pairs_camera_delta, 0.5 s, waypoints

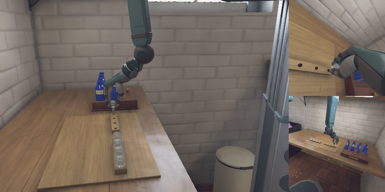R -124 32 943, -5 96 29, -96 -13 26, 9, tips 15 33 124, 24 57 126, 7 58 125. Camera 1159, 0 -96 -28

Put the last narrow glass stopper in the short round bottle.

position x=-5 y=-100 z=+13 rotation rx=-0.1 ry=+4.2 rz=+1.0 grip=-9 thumb thumb_x=+1 thumb_y=+9 thumb_z=-3 index index_x=-1 index_y=-5 index_z=-1 middle middle_x=+0 middle_y=-5 middle_z=-2
